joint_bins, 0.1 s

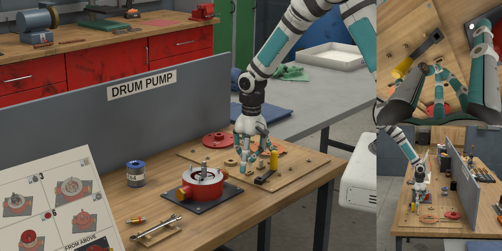R joints 18 27 118 0 36 -7, 499 -139 907, 0 0 -100, 98 -18 0, 3, tips 0 -9 146, 100 -33 140, 6 8 147, -6 7 147, -96 -31 143. Torso joints 701. Base. Camera -1 1384 1613, 40 -85 -35, -91 -42 -1

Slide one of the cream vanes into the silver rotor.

128 127 128 128 129 128 0 128 128 128 128 128 128 128 128 128 127 129 129 128 128 128 128 128 128 128
